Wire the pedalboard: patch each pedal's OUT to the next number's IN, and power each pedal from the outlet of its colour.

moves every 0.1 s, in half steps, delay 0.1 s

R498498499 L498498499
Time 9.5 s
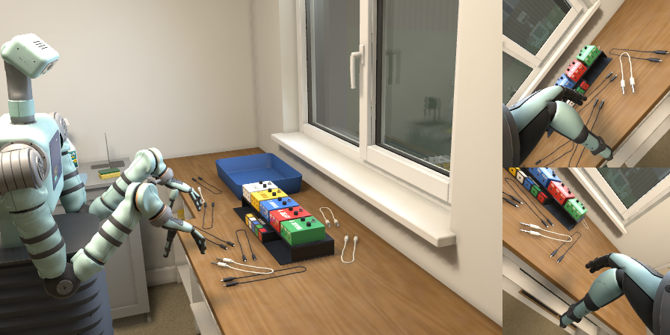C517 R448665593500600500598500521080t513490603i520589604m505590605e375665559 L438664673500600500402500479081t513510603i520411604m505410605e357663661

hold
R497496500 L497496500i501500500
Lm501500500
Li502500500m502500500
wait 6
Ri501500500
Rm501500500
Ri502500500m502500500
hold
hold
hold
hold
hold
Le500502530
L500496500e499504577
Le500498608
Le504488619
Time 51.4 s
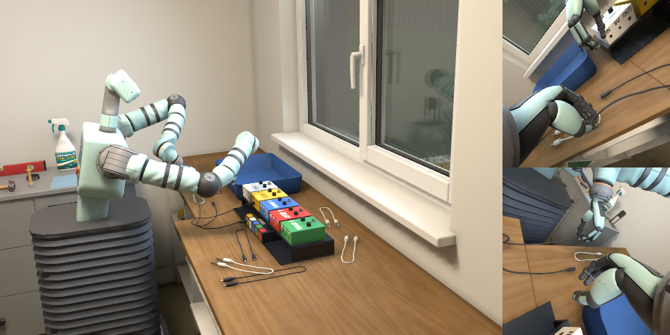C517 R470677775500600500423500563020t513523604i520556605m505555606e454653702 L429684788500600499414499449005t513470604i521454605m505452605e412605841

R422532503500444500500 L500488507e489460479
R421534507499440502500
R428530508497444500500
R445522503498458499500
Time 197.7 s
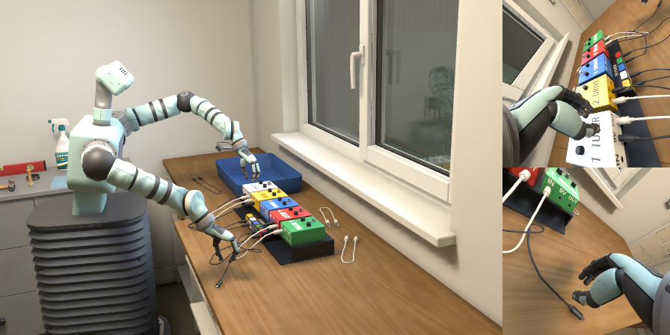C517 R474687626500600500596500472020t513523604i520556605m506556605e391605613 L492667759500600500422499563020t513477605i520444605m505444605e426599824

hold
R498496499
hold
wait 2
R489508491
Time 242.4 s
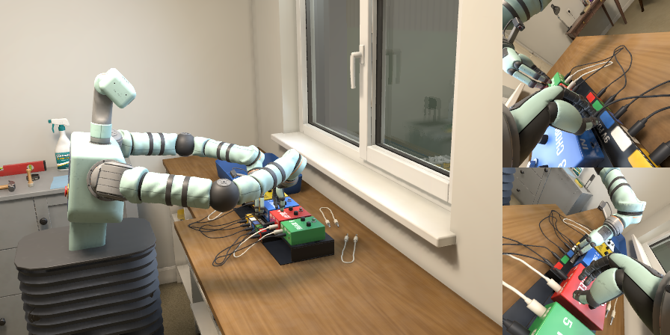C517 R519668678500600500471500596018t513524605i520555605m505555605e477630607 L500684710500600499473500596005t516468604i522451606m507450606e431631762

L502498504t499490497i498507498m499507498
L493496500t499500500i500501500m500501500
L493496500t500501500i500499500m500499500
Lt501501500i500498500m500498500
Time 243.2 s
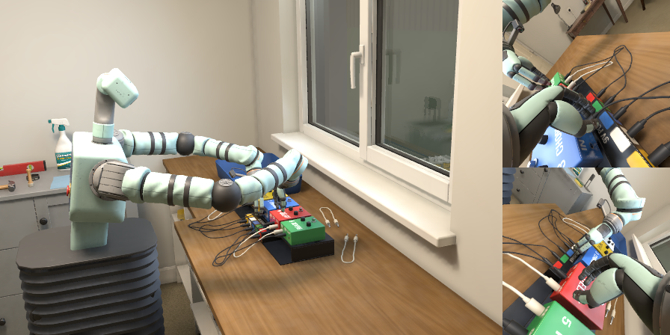C517 R519669679500600500471500596018t513524605i520555605m505555605e477630606 L499684710501600500472500596012t516471604i522448606m507446606e430630765

Li498498500m499499500
Lt498502500
hold
Li500501500
Lt499500500m500501499
hold
R498496486501506498500t500499500i500501500m500501500 L494484501t499501500i500499500m500500499
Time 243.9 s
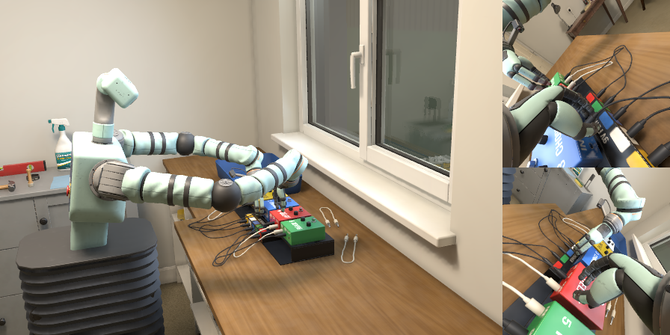C517 R519669679500600500471500596018t513524605i520555605m505555605e477630606 L499684710500600500472500596019t513476604i520445606m506445606e430630765

R498496460501518498500 L490464500m500499500e505476504
R498496430500534500500e485494421 L481444495
R498494408500546500500t500499500 L466432489
R496494394500550500500 L455436486
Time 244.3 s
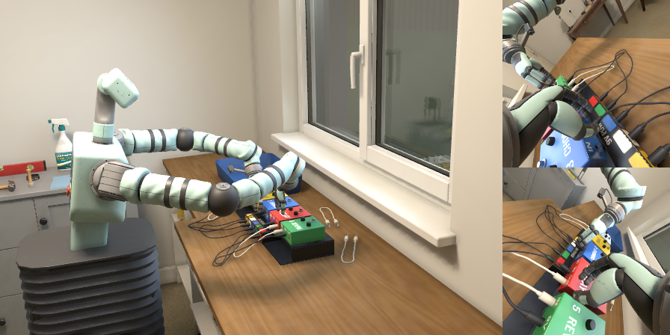C517 R520669668500600500490500599020t513524605i520556605m505556605e473629589 L496675709501600500472500596020t513477604i520444606m506444605e428623769

R497496389502552501500 L458452485500500503500
R500496392502552501500 L472470491
R502496393499552502500
R500496392499554502500 L497496500
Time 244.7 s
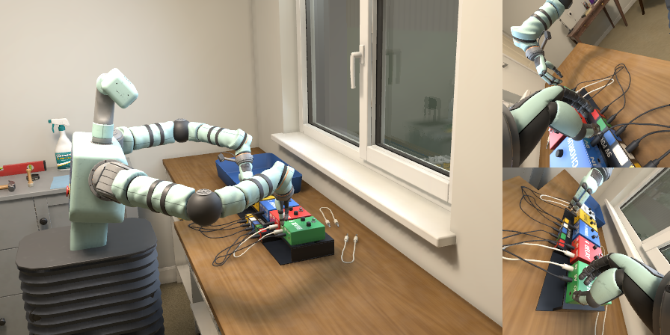C517 R520668647501600501524499597020t513523605i520556605m505556605e465625571 L489667707500600501472500596020t513477604i520444606m506444605e426618772

R500494392500554500500
R499494390500552500500
R497494392499552502500
R499494393499554502500
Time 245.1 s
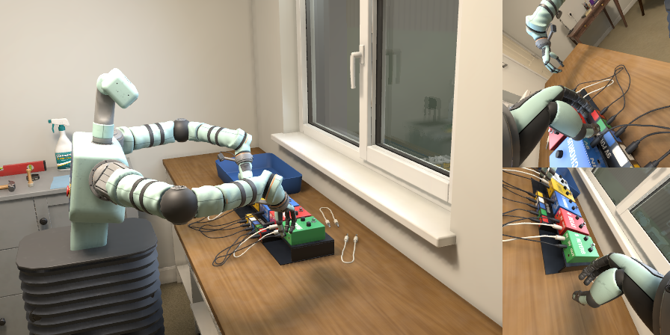C517 R520668622500600501561499579020t513523605i520556605m505556605e451616556 L489667706499600500472500596020t513477604i520444606m506444605e426618772

R499496393498554499500
R500496392498552499500
R499494390500552500500
R499494390499554502500
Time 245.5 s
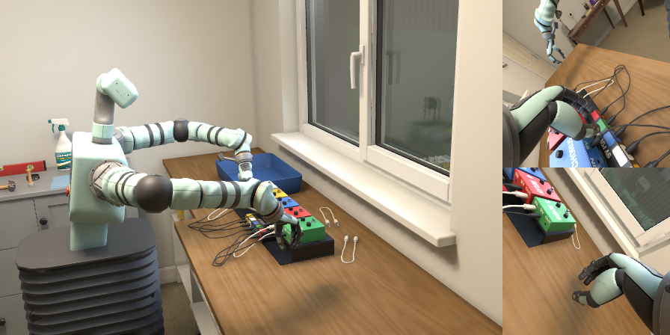C517 R521667598500600500588499548020t513523605i520556605m505556605e439605549 L489667706499600500472500596020t513477604i520444606m506444605e426618772

R499494393497554500500
R499494393498552499500
R500494392498552499500
R499496393497552500500
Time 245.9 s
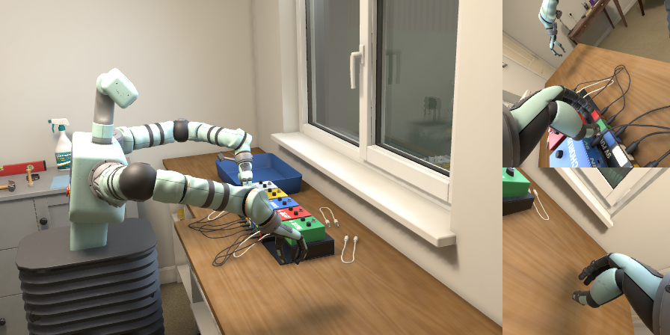C517 R521667574500600500600500509020t513523605i520556605m505556605e432598548 L489667706499600500472500596020t513477604i520444606m506444605e426618772

R499496396499552502500
R498494410500544500500
R498494433498534499500
R498496460497522500500
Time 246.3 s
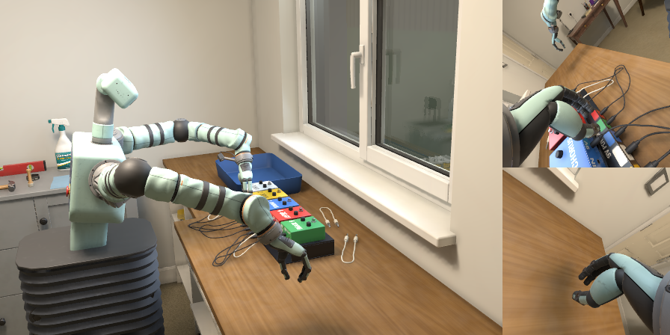C517 R522667550500600501595500469020t513523605i520556605m505556605e430596548 L489667706499600500472500596020t513477604i520444606m506444605e426618772

R497498485
hold
hold
hold
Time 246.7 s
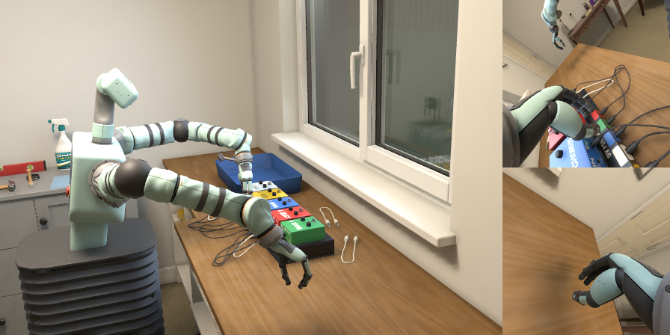C517 R522667546500600500593500463020t513523605i520556605m505556605e430596548 L489667706499600500472500596020t513477604i520444606m506444605e426618772

hold
B500500502
B499501509
B497502519
B496502529
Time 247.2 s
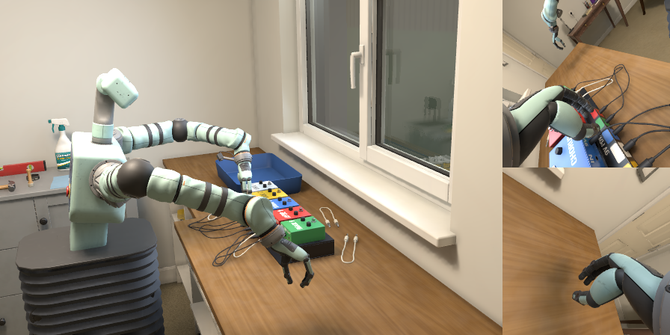C517 R524667549500600500594500465020t513523605i520556605m505556605e431596548 L488667709499600500470499595020t513477604i520444606m506444605e425618772

R496492502 B495503538
B494504547
B493504555
B492504562
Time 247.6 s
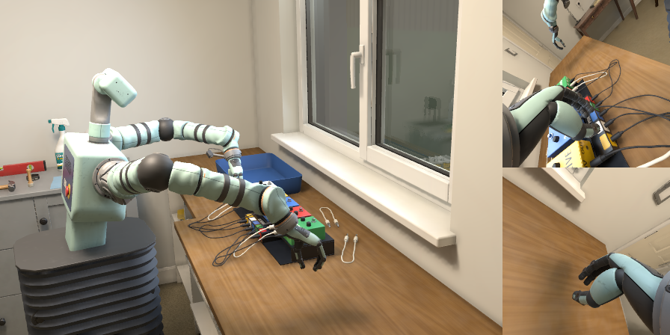C517 R536667575500600499598500479020t513523605i520556605m505556605e445596561 L477667728499600500456500590020t513477604i520444606m506444605e403618782

B491505567
B491506572
L494496501 B490506576
B489506578
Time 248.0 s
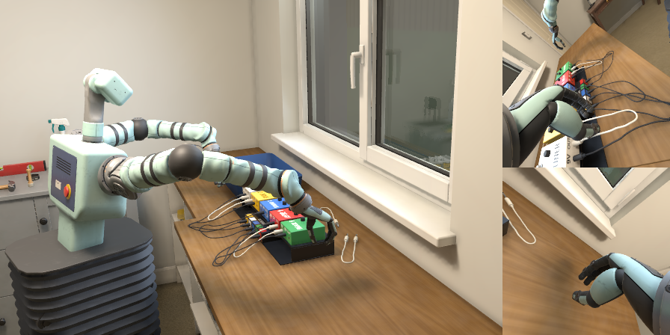C517 R546667615500600499600500501020t513523605i520556605m505556605e461596582 L455667752499600500438500578020t513477604i520444606m506444605e372618788

B489506579
B490506579
B490506577
B490505575
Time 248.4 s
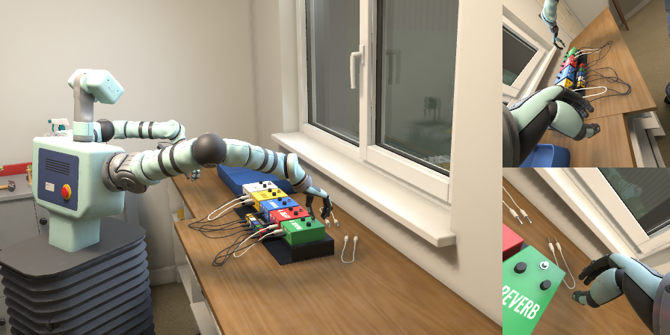C517 R547667661500600499597500525020t513523605i520556605m505556605e472596609 L426667772499600500421500561020t513477604i520444606m506444605e336618788

B491505571
B492505565
B492505559
B493504552
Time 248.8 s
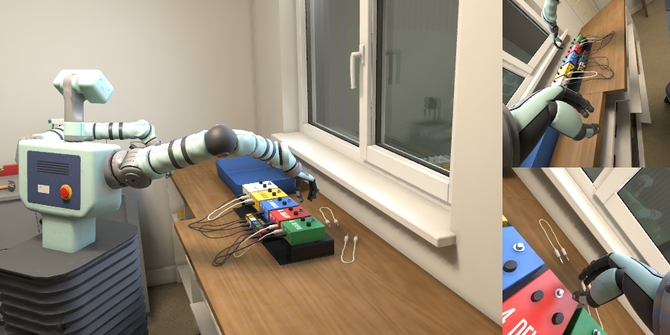C517 R540667696500600499591500542020t513523605i520556605m505556605e476596628 L401667782500600500411500546020t513477604i520444606m506444605e313618782

R497496498 B494503543
B496503534
B497502525
B498501515
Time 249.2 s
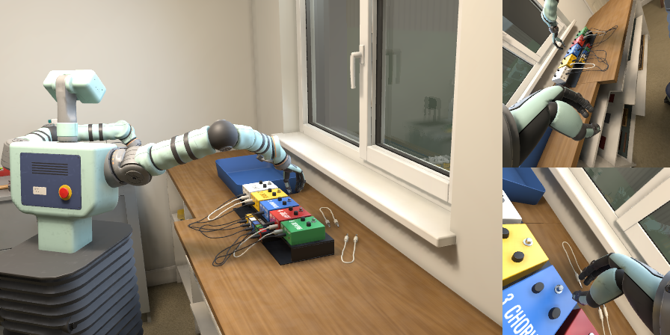C517 R532667718500600499585500553020t513523605i520556605m505556605e476596644 L383666787500600500406500534020t513477604i520444606m506444605e295618775

B500499508
B504492512
B510482525
B513476533
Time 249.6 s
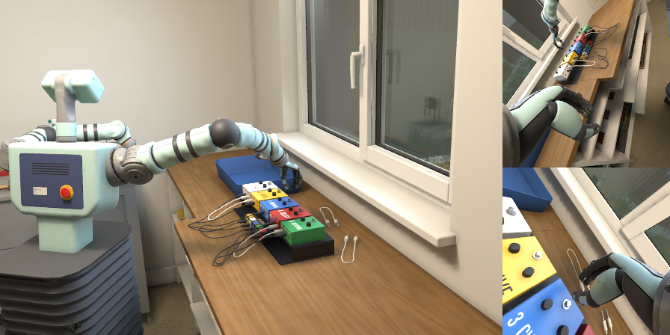C517 R531665728501600500582499557020t513523605i520556605m505556605e481596653 L379666789500600500404500529020t513477604i520444606m506444605e291618772

B511480528
hold
hold
hold
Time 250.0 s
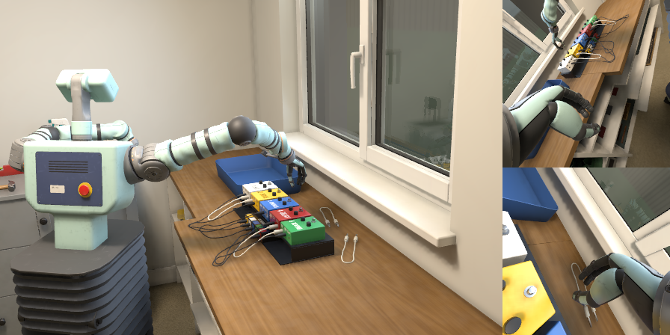C517 R536668740499600499579501561020t513523605i520556605m505556605e487596661 L381667793499600499403499524020t513477604i520444606m506444605e291618771

hold
hold
hold
hold
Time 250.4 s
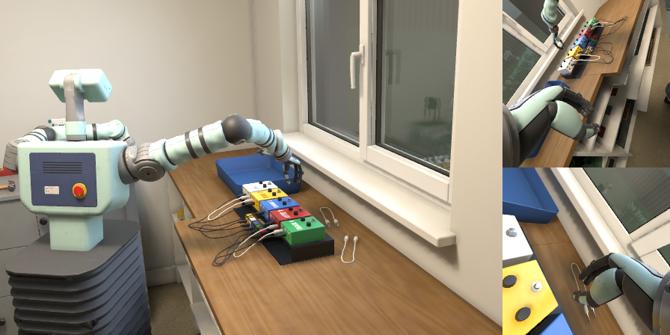C517 R534666739500600499579500561020t513523605i520556605m505556605e486596661 L379667792500600500403500524020t513477604i520444606m506444605e291618770

hold
R494490495501500498500
hold
R502498497500502500500
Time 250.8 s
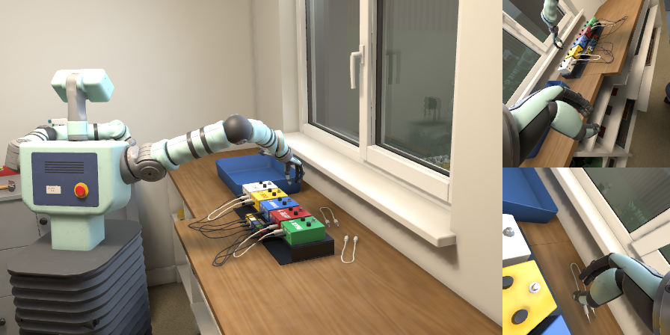C517 R534666739501600500579500561020t513523605i520556605m505556605e487596661 L379666792500600500403500524020t513477604i520444606m506444605e291618771

R520500493500514500500 L498500496
R540498488500526500500 L496500495501500498500
R559498480500538500500
R572498475500546500500
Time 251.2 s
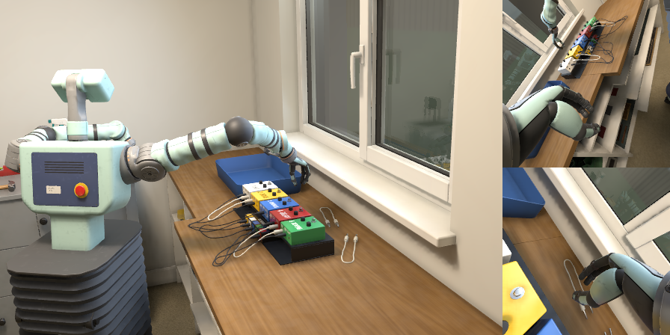C517 R541667737500600500587500550020t513523605i520556605m505556605e487598662 L379667792500600500403500524020t513477604i520444606m506444605e290618770

R578498474501550498500 L498498496
R571498477501546498500
R553500480500536497500
R535498487500524497500
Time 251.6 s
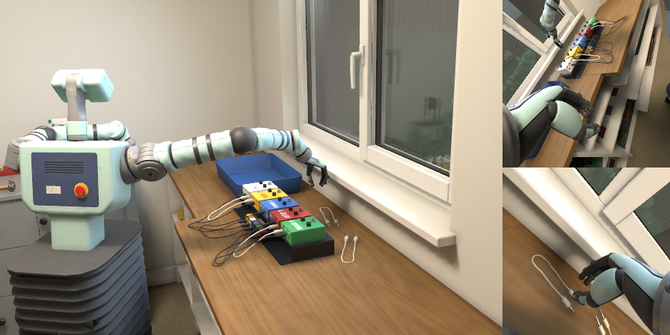C517 R557668732499600500598501518020t513523605i520556605m505556605e490606668 L379667791500600500403500524020t513477604i520444606m506444605e290619770

R516494492500512497500
hold
R497496498
R497496498500500500500
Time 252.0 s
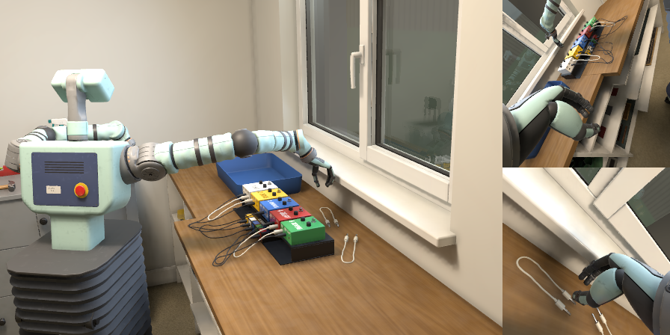C517 R560668731500600500600500510020t513523605i520556605m505556605e490610671 L379667791500600500403500524020t513477604i520444606m506444605e290619770

hold
hold
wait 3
R498494499
hold
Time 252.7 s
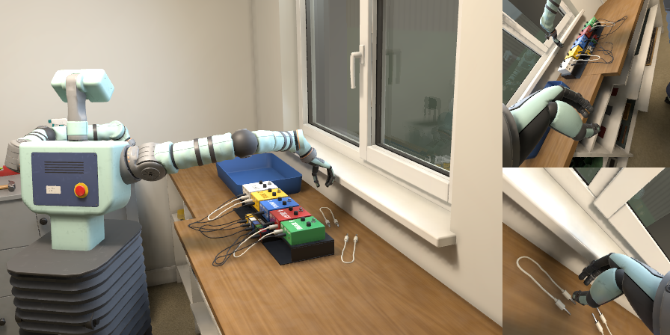C517 R560668731500600500600500510020t513523605i520556605m505556605e490610671 L379667791500600500403500524020t513477604i520444606m506444605e290619770

hold
R496500495
R495518484500502500500
R495540471
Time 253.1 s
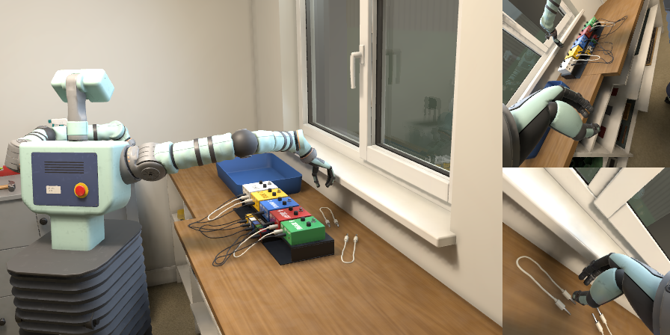C517 R560669731500600500600500509020t513523605i520556605m505556605e490610671 L379667791500600500403500524020t513477604i520444606m506444605e290619770

R503560460500502500500
R513572454500504500500
R517562462
R517544475
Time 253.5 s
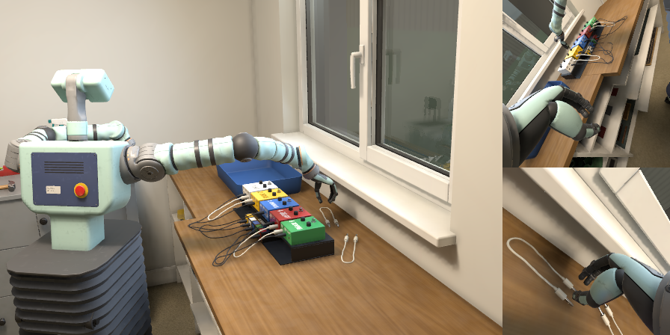C517 R563684722500600500600500507020t513523605i520556605m505556605e491614669 L379667791500600500403500524020t513477604i520444606m506444605e290619770

R510520487
hold
hold
R494510508501502498500
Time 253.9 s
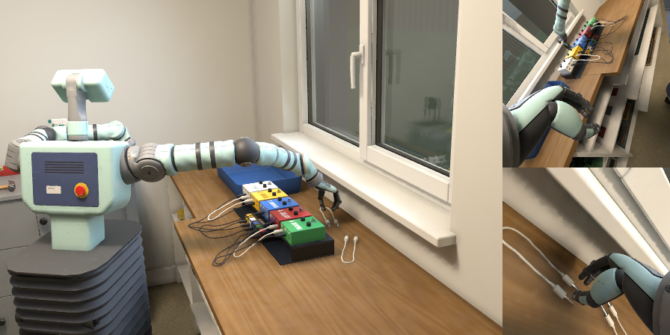C517 R564687720500600500600500507020t513523605i520556605m505556605e491616669 L379667791500600500403500524020t513477604i520444606m506444605e290619770

R491526518
R490540523
R491544521
R493540512
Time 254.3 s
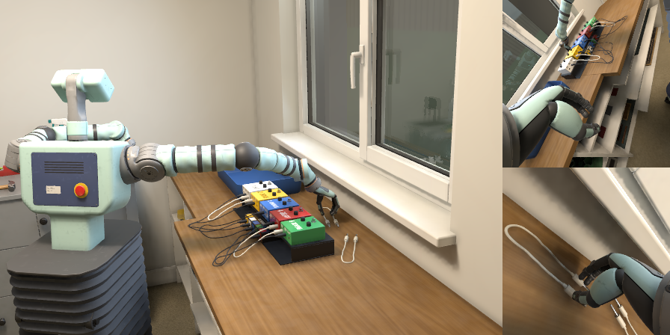C517 R563695724500600500600500506020t513523605i520556605m505556605e491621672 L379667791500600500403500524020t513477604i520444606m506444605e290619770

R495530504
R493518500
R490510497
R492504497
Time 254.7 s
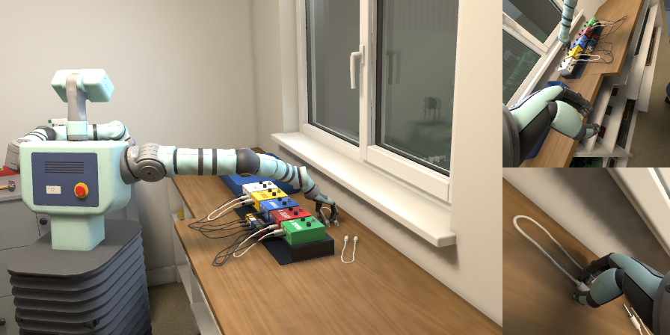C517 R562702726500600500600500506020t513523605i520556605m505556605e491627675 L379667791500600500403500524020t513477604i520444606m506444605e290619770

hold
hold
Rt500505500i500494500m500495500
hold
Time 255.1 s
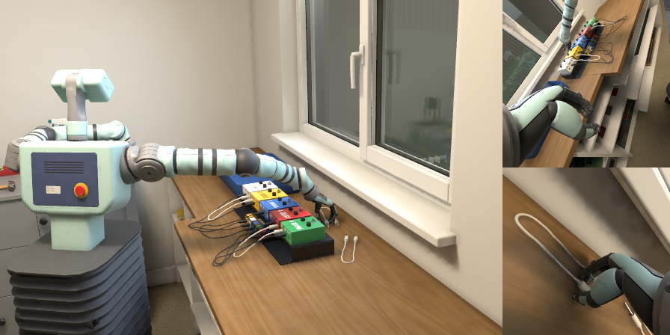C517 R562702726500600500600500506020t513523605i520556605m505556605e491627675 L379667791500600500403500524020t513477604i520444606m506444605e290619770

Ri500494500m500495500
Rt500505500i500494500m500494500
Rt500505500i500494500m500494500
Rt500501500i500494500m500499500
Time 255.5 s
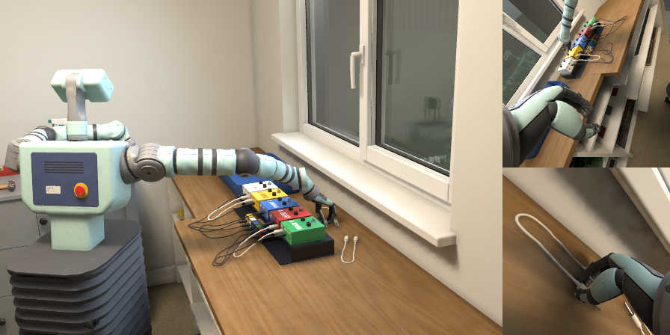C517 R562702726500600500600500506010t513527605i521549606m505550606e491627675 L379667791500600500403500524020t513477604i520444606m506444605e290619770

Rt500505499i499497499m500497499
Rt501514496i498493497m499493497
Rt502521493i497490496m499489496
Rt502523491i497489495m499488494
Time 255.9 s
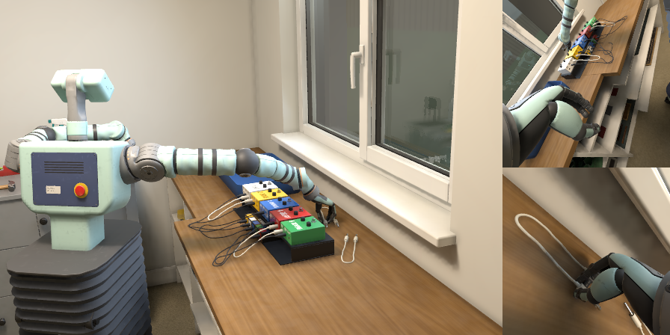C517 R562702726500600500600500506008t512527605i520546606m505549606e491627675 L379667791500600500403500524020t513477604i520444606m506444605e290619770

R497484498
R497462498
R494432498501496498500i498490496m499489495 L496496499500492500500
R490408497502486497500 L493496500500478500500
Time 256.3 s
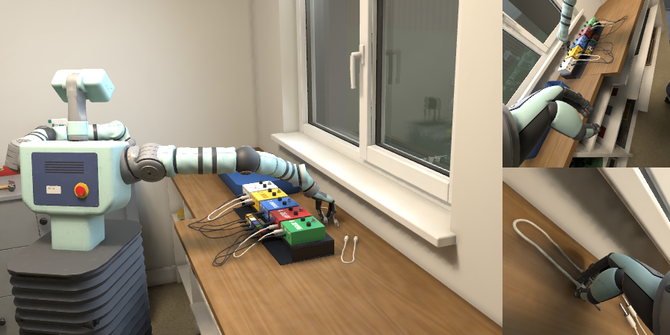C517 R562697726500600500600500507006t512528605i520546605m505548606e491624673 L379667792500600500403500524020t513477604i520444606m506444605e290619770

R488394496502478497500 L490496503500464500500
R486390495502476497500 L489496504501452498500
R486388495502476497500 L489496504501444498500
R486388495501474498500 L489496504500442500500
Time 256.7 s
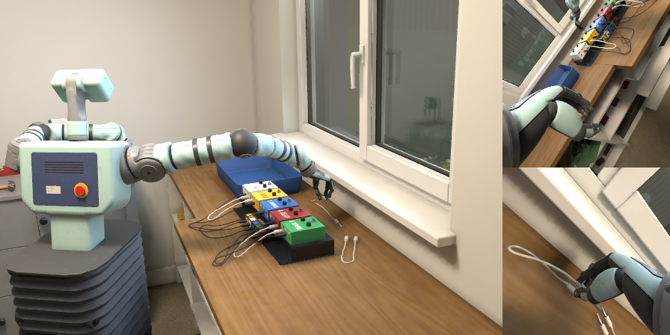C517 R560675725503600502597496522006t512528605i520546606m504548606e490608666 L377667793500600500400500493020t513477604i520444606m506444605e286615770

R488388496501474498500 L489496504500440500500
R488390496502476497500 L490498503498440499500
R486388495502476497500 L489496504498440499500
R486388495502474497500e481466478 L489496504500440500500
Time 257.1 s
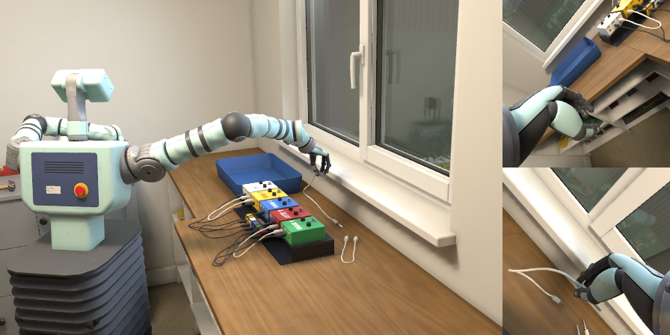C517 R557651724505600504591494540006t512528605i520546606m504548606e485593660 L375667794500600500413500451020t513477604i520444606m506444605e284606768

R486388495502474497500e486478479 L489496504500438500500
R488390496502476497500 L489496504500438500500
R487390497502476497500 L489496504500440500500
R484390495501474496500 L489496504500440500500
